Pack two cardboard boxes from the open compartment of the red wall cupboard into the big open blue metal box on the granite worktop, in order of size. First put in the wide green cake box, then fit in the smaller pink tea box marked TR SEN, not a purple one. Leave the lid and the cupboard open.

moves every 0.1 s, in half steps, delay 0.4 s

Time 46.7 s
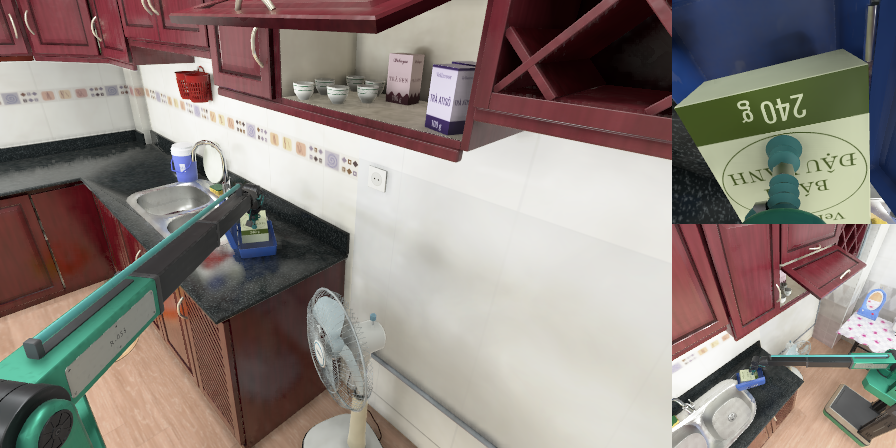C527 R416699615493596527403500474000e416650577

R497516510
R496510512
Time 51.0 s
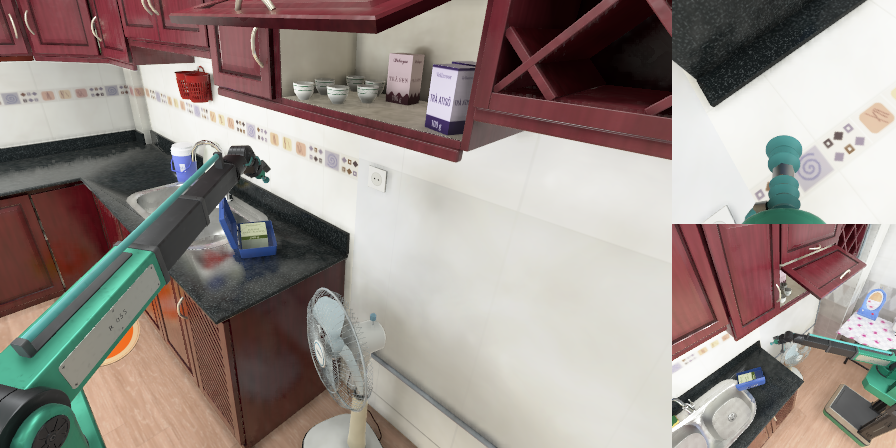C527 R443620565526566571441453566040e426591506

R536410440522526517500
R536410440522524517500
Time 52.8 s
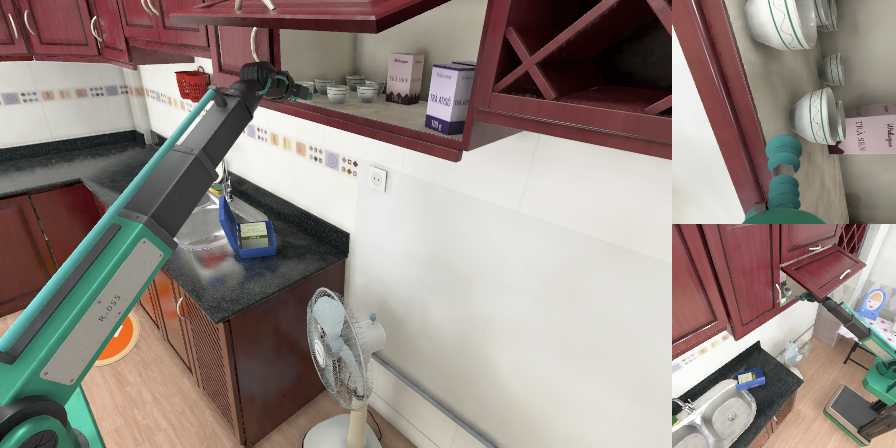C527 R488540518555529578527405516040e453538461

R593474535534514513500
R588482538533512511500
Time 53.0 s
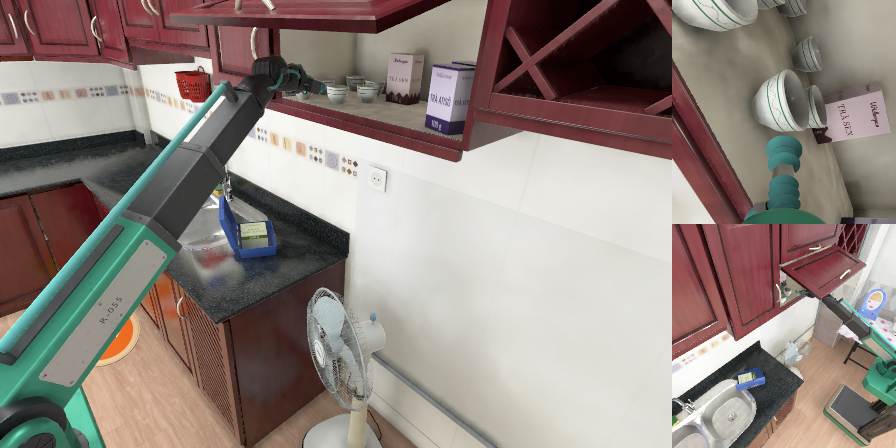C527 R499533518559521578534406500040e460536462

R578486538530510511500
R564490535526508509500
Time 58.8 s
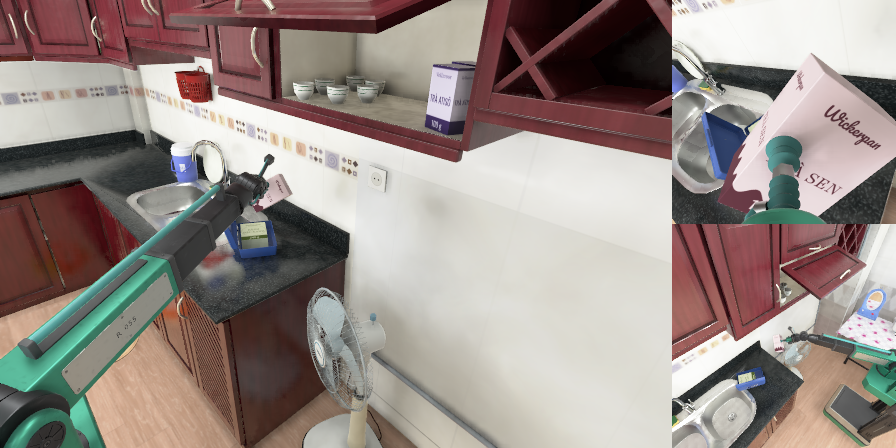C527 R443625553505534594597520487000e433613485

R471586570511492522500
R471588570512490521500
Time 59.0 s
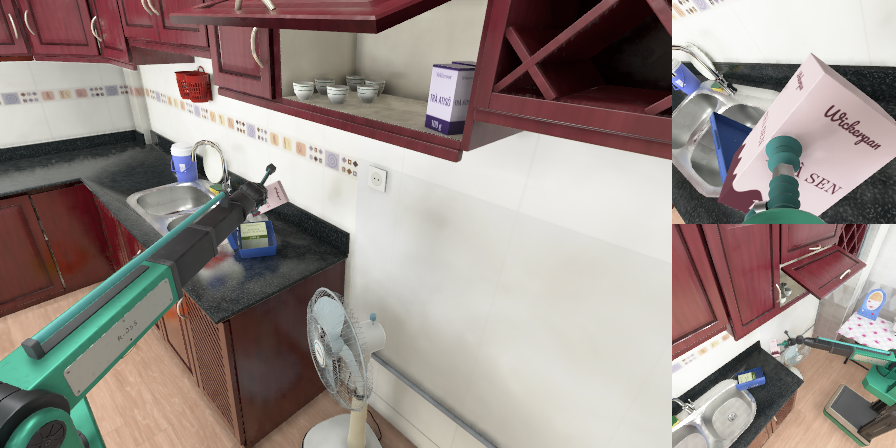C527 R440634560500532595596528491000e433622492

R473586566512492521500
R477580558512492521500
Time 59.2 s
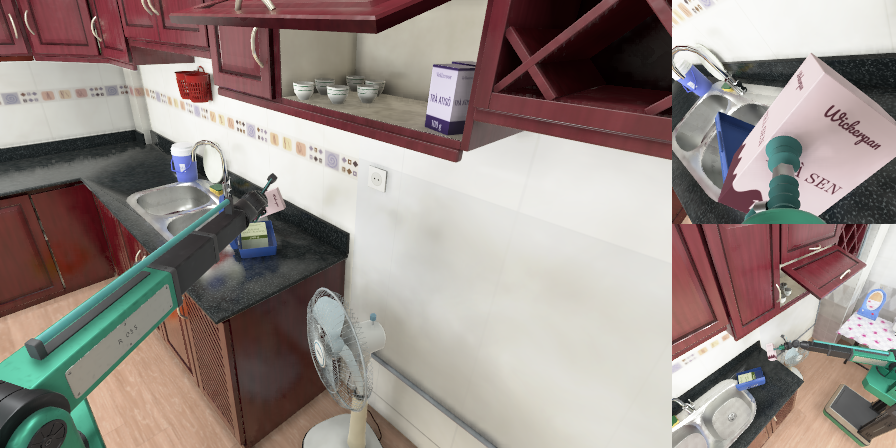C527 R437643567496528596593535494000e432631499

R480574551511492519500
R483566542512494516500
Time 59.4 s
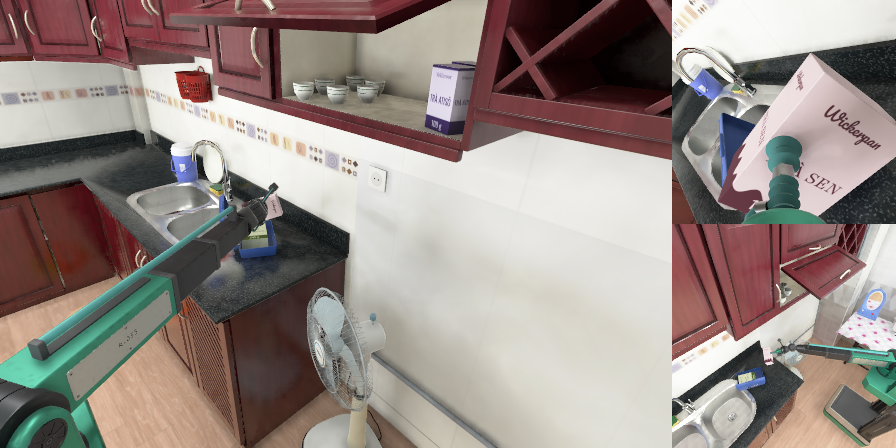C527 R434652575491524597590543498000e432642506

R485560535510494515500
R488552528509494513500
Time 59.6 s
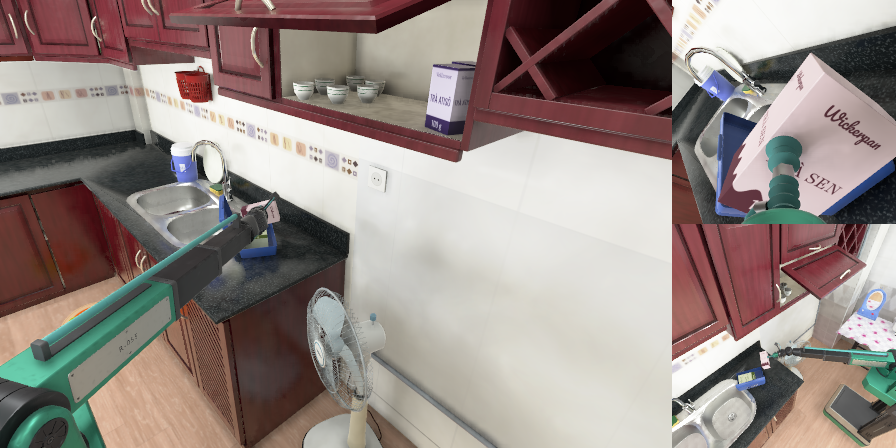C527 R431662582487519597587549503000e432652512

R490548524508494514500
R493542517506494513500
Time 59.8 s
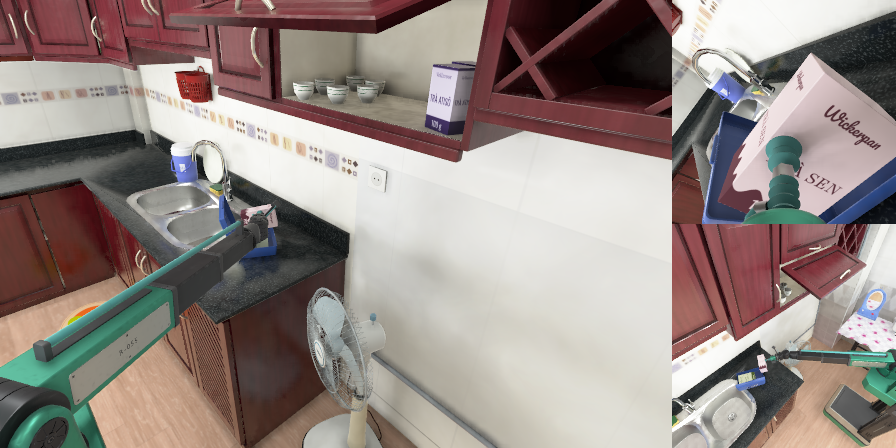C527 R429671588482512598583555508000e432660517

R493540515507494510500
R496534512506496508500
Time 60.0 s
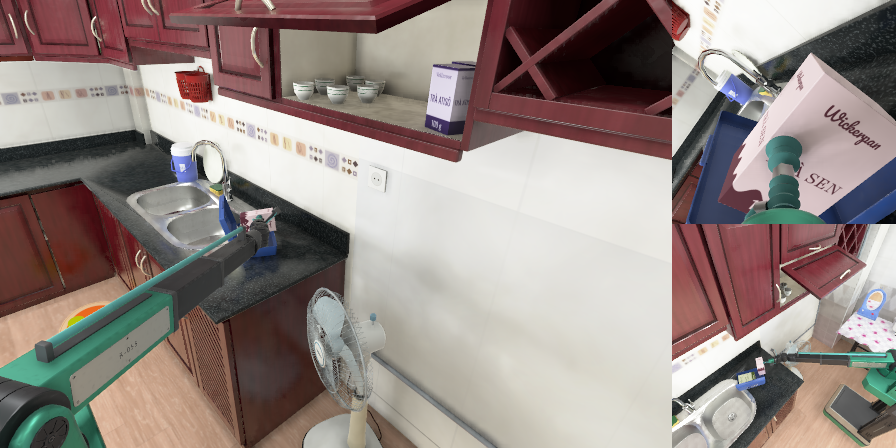C527 R428675590480509598581558511000e432667520

R497530510506496508500
R497516507
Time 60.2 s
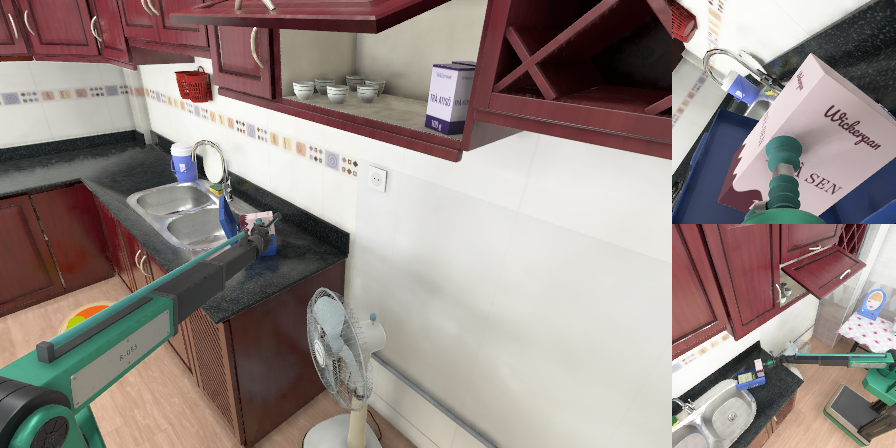C527 R427680592478506597577562514000e432673522

hold
R500500500
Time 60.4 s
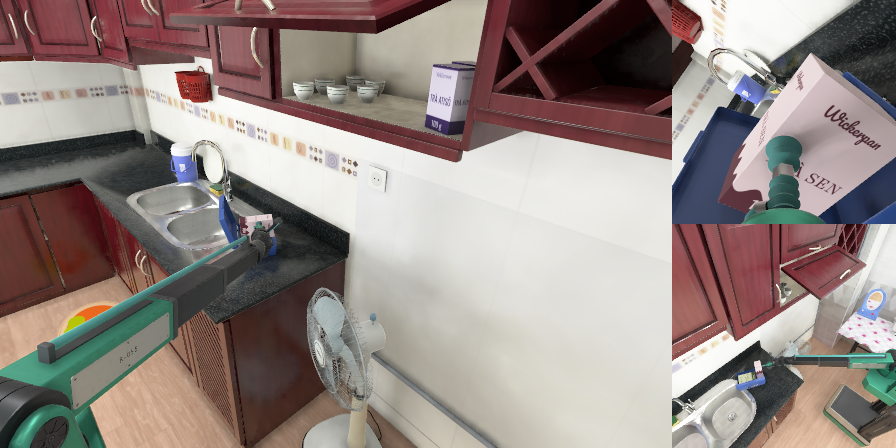C527 R426684594476503597575564517000e432677524

hold
R500502500
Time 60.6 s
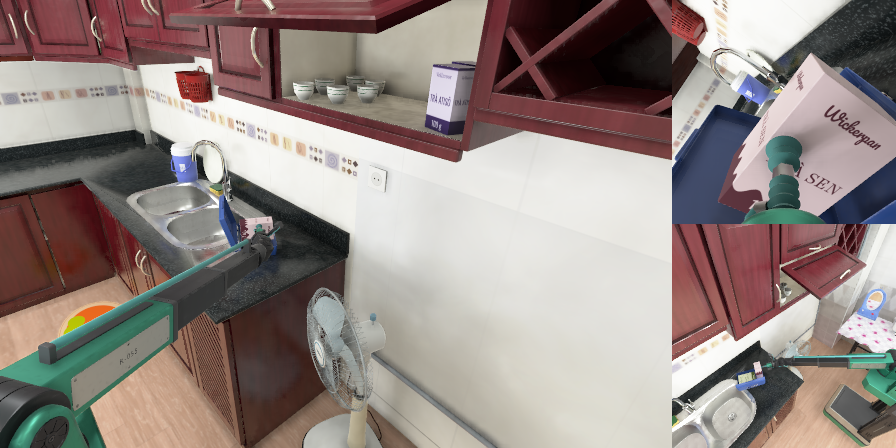C527 R426687595475500597573565519000e433680525

R500508500
R498516501
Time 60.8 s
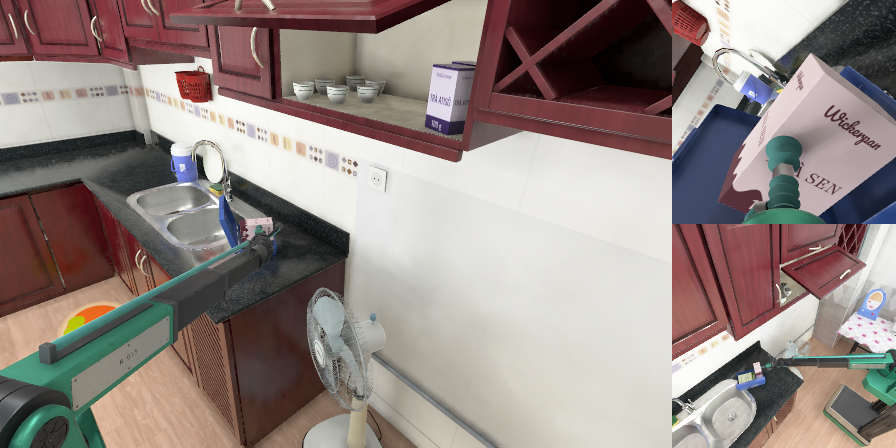C527 R426687595474500597573565519000e433680525

R500522503
R500524503
R501526502500498500500
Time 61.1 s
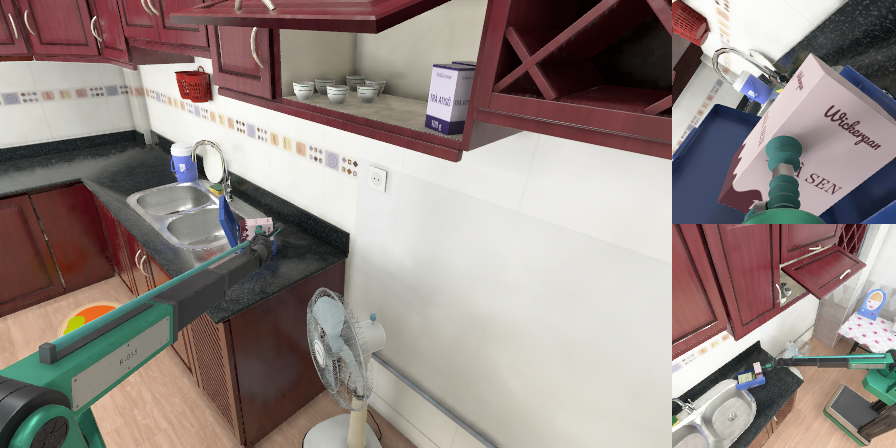C527 R426687595474500597573565519000e433681525

R500528500
R500530500
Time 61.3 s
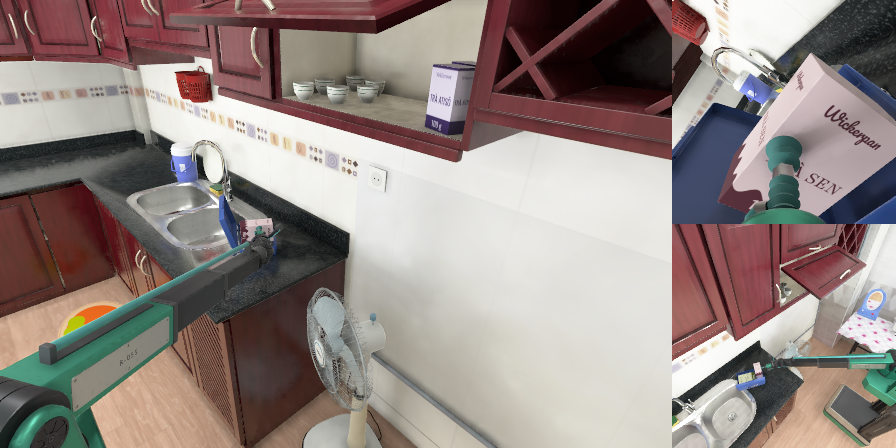C527 R426689595474500597573565519000e433683525

R500532500
R500534500
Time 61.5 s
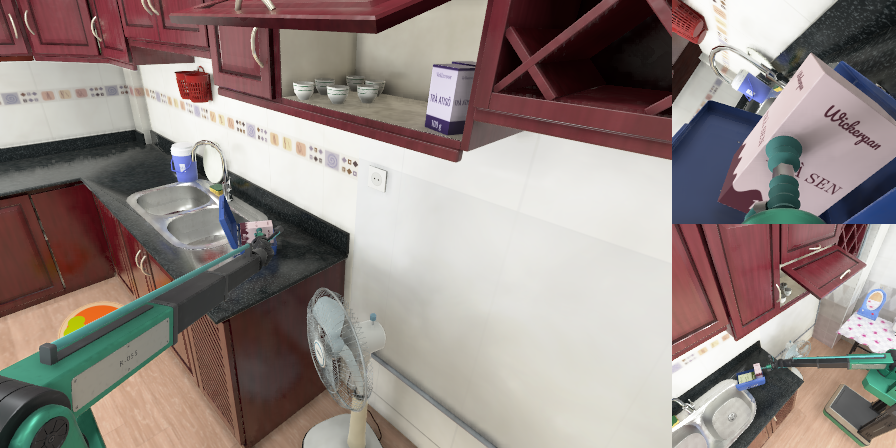C527 R426692595474500597573565519000e433685525

R500534500
R500528500
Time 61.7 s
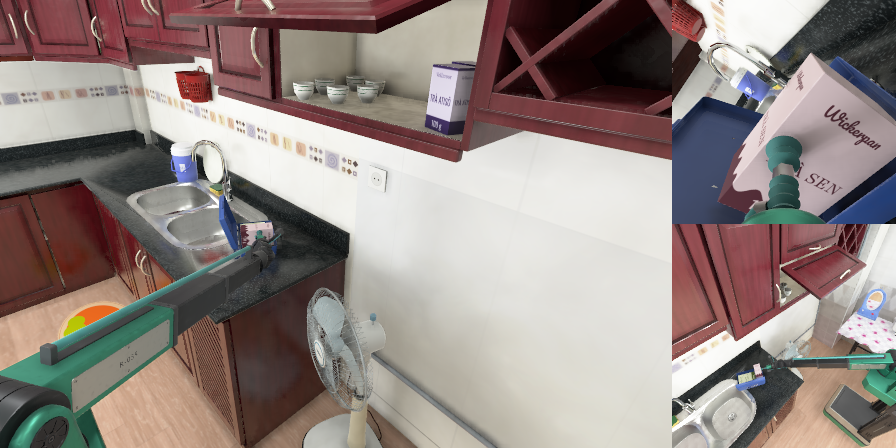C527 R426695595474500596573565520000e433688526

R500522500
R500516500
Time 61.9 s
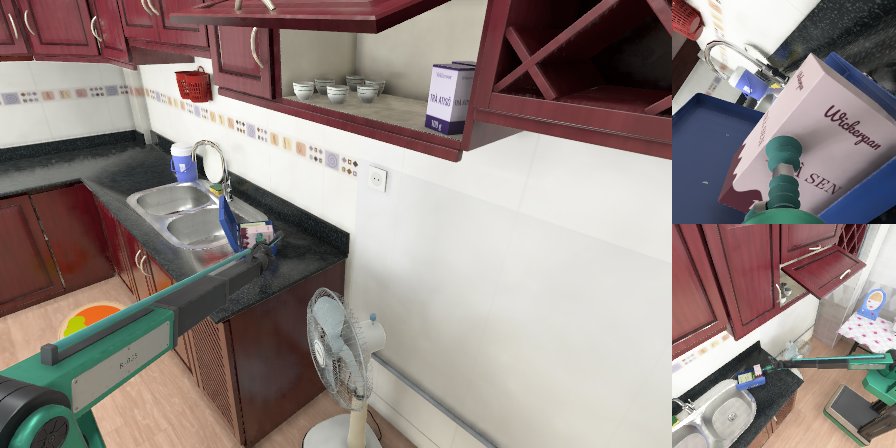C527 R426699595474500596573565520000e433691526

R500512500
hold
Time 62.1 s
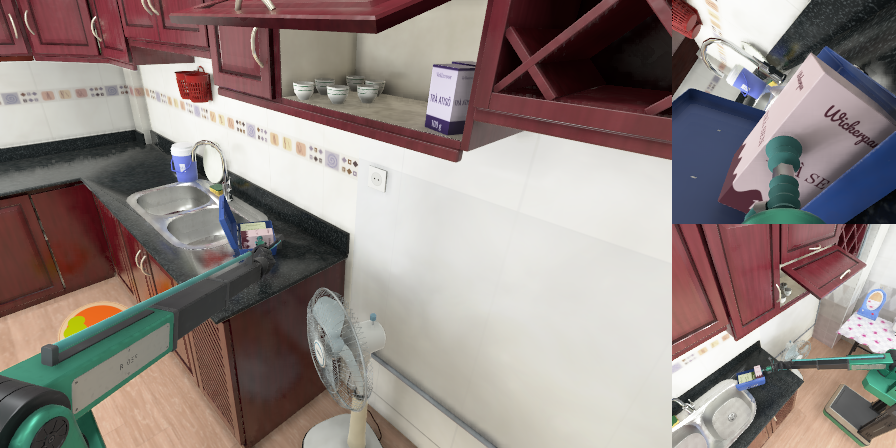C527 R426702595474500596573565520000e433694526

hold
R500502500
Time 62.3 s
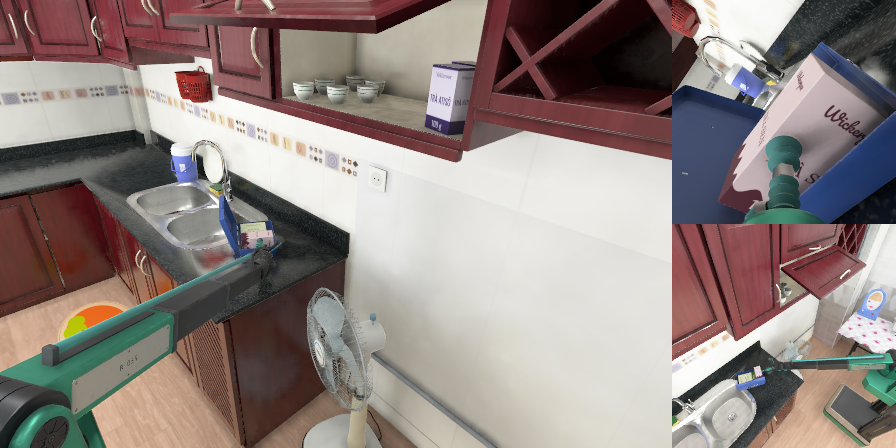C527 R426704595474500596573565520000e433696526

hold
R500502500500500500530
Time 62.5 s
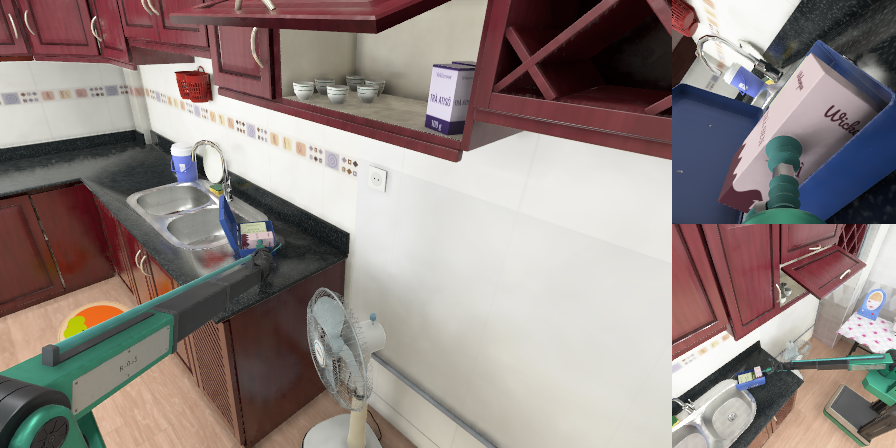C527 R426705595474500596573566520000e433697526

hold
hold
hold
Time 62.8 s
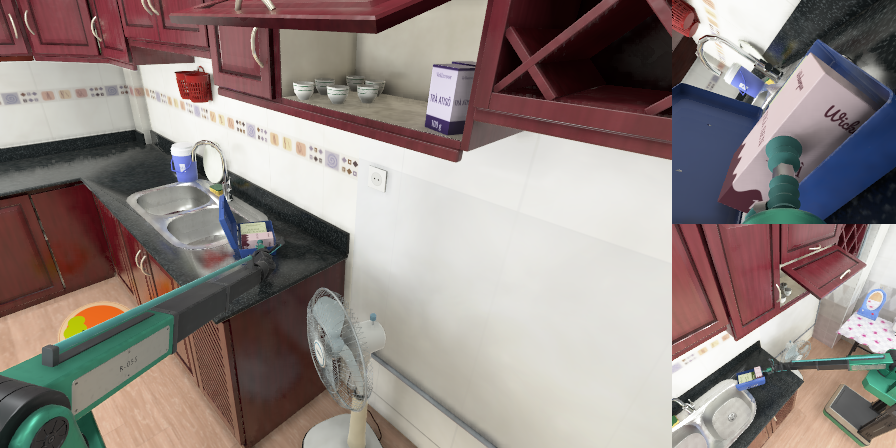C527 R426705595474500596573566520000e433697526

hold
hold
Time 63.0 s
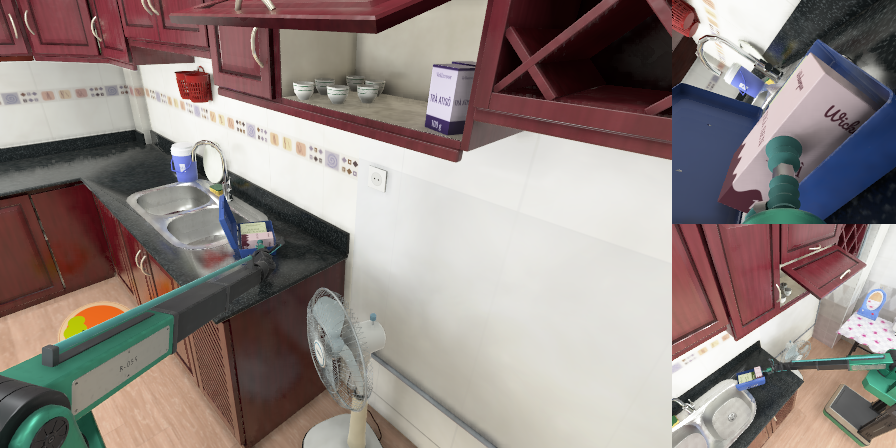C527 R426705595474500596573566520000e433697526

R500498500497500500500
R503492493492500499500
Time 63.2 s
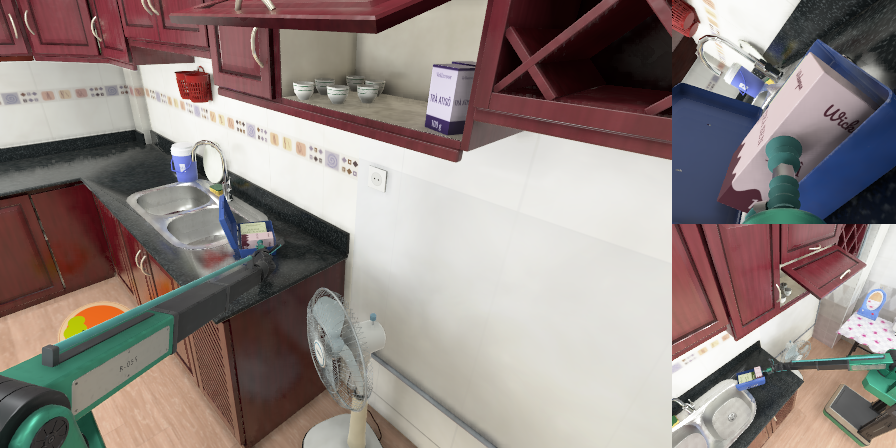C527 R426705595474500596573566520040e433697526

R504482485485500496500
R508462473475500493500
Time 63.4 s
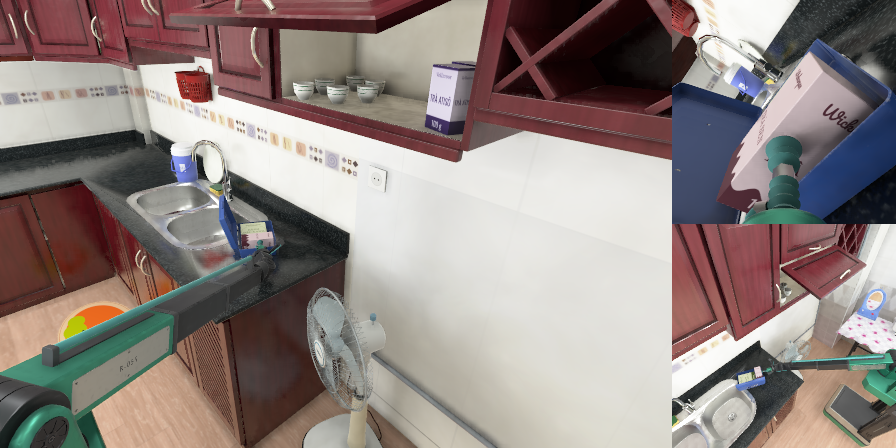C527 R426705595474500596573566520040e433697526

R512438465470500492500
R514418458470500492500
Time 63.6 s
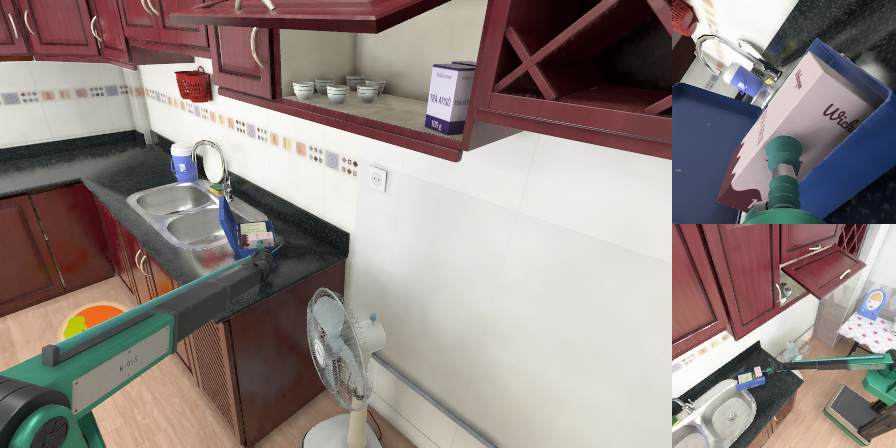C527 R426704595474504596573566518040e433695526

R513408456473500492500
R512406455478500493500
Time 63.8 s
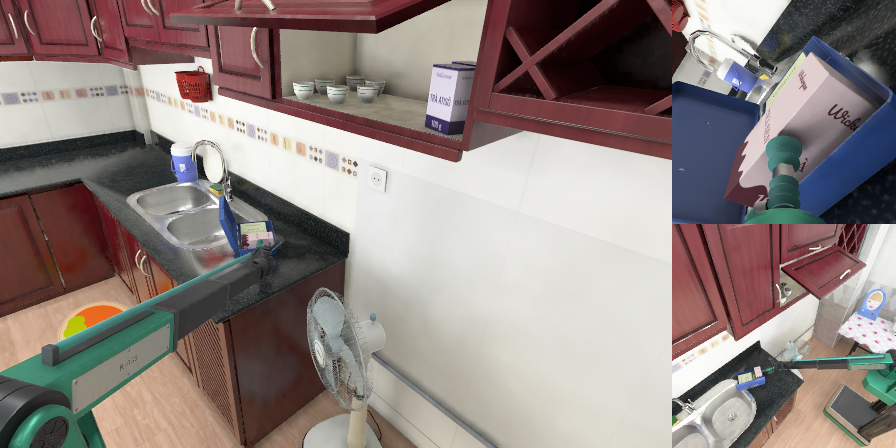C527 R426702593474510596574565513040e433689523

R510412459485500496500
R509430467490500497500
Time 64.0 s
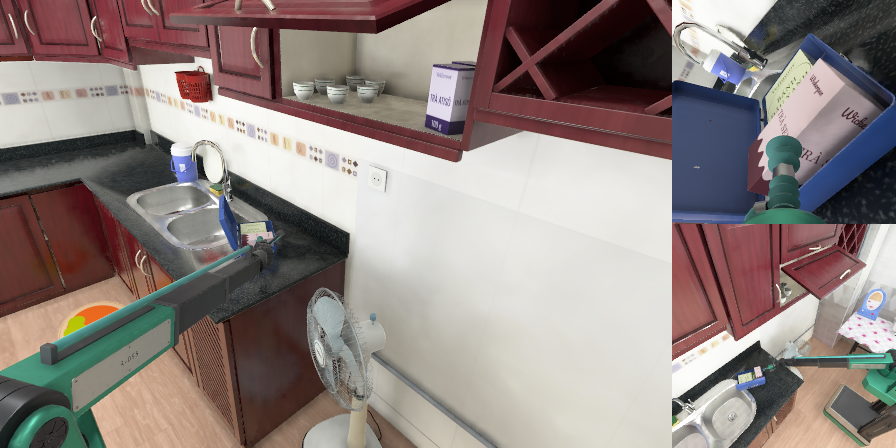C527 R428694588474521594576564507040e434677520

R505452477494500499500
R504472488497500500500
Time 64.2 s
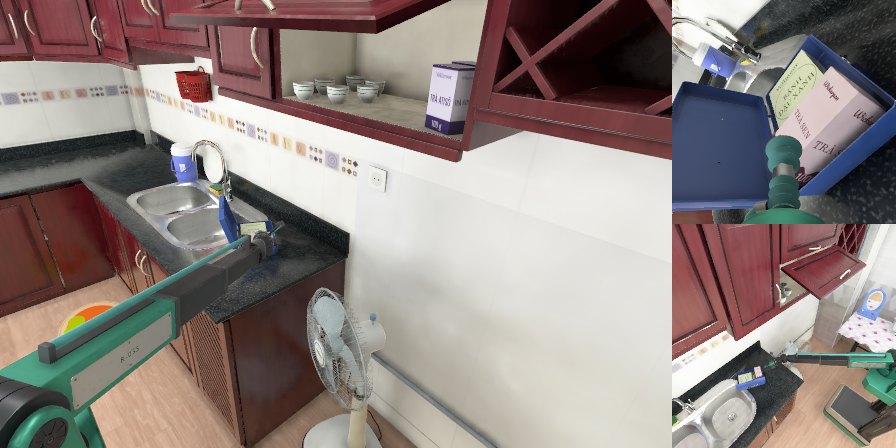C527 R429684584475529592578563501040e435664516

hold
hold
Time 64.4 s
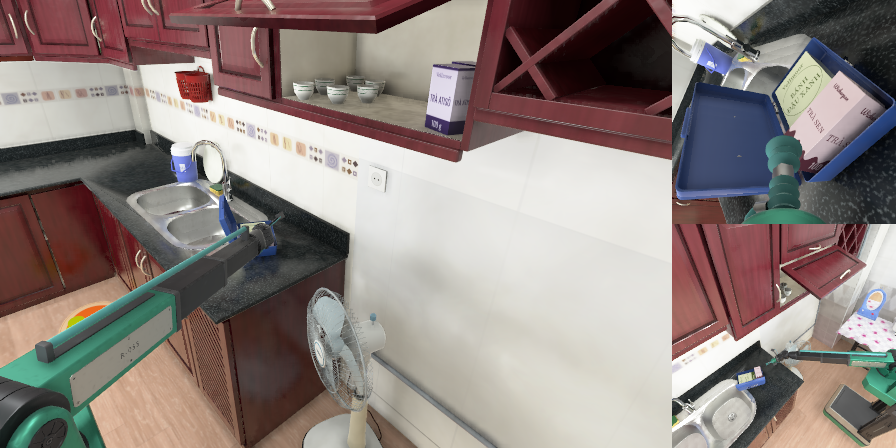C527 R430676580475533591579562499040e436656513

hold
hold
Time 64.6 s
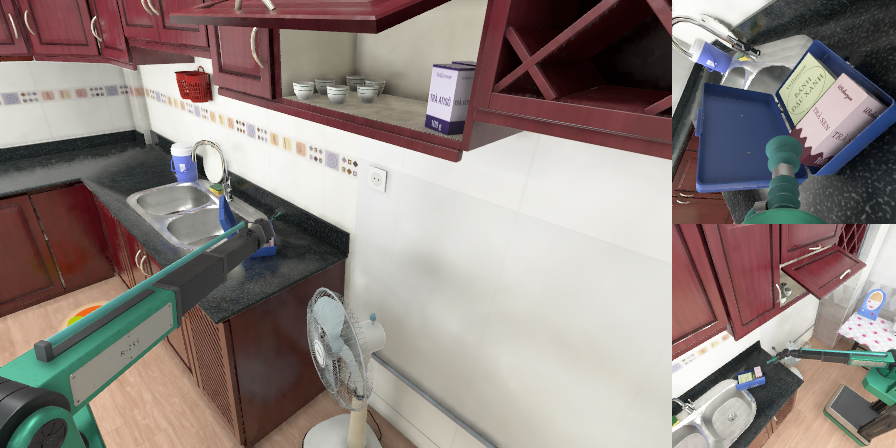C527 R430673579475534591579562498040e436653511

hold
hold
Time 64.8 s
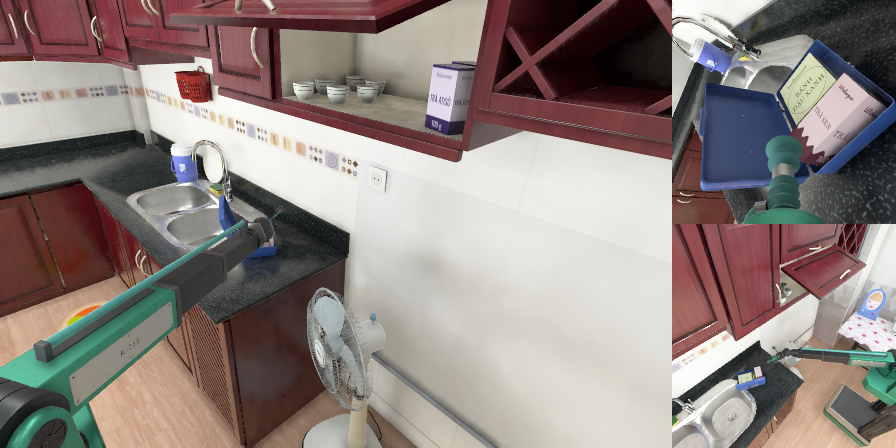C527 R430673579475534591579562498040e436652511

hold
hold
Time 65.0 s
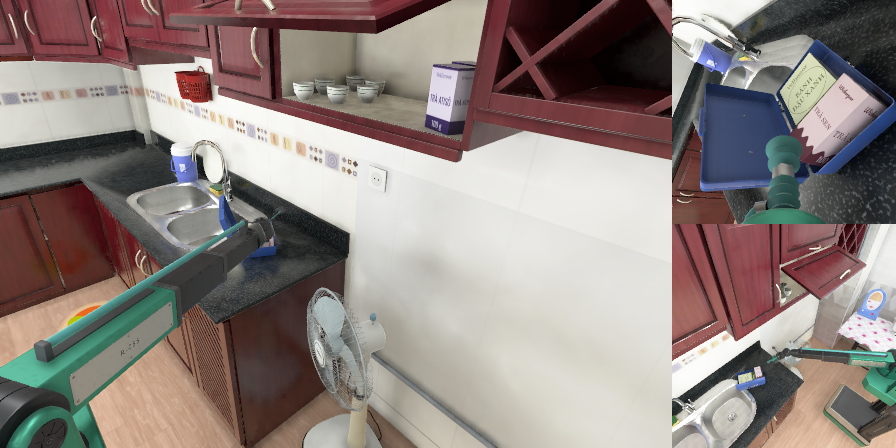C527 R430673579475534591579562498040e436652511

hold
hold
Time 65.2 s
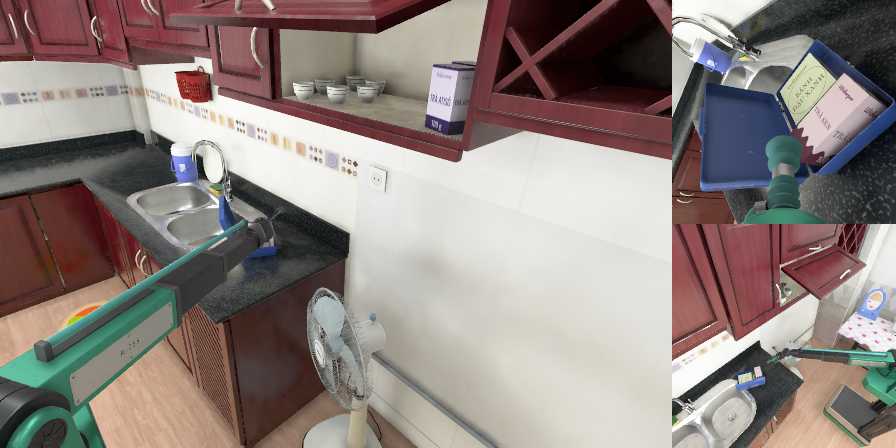C527 R430673579475534591579562498040e436652511

hold
hold
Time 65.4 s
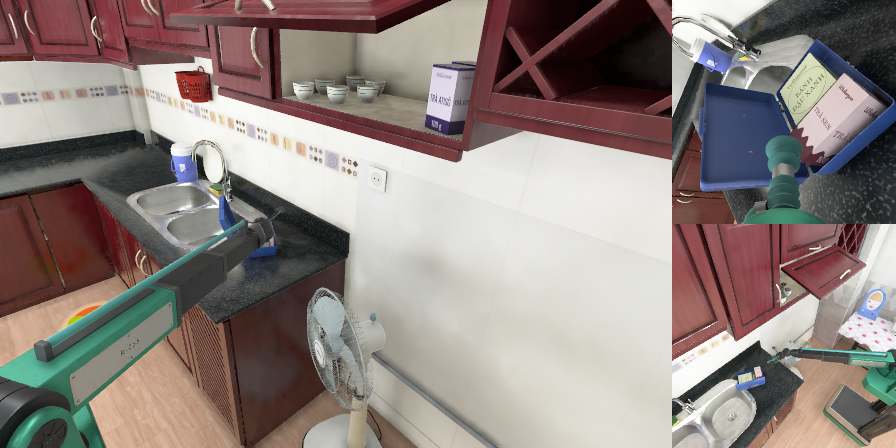C527 R430673579475534591579562498040e436653511

done
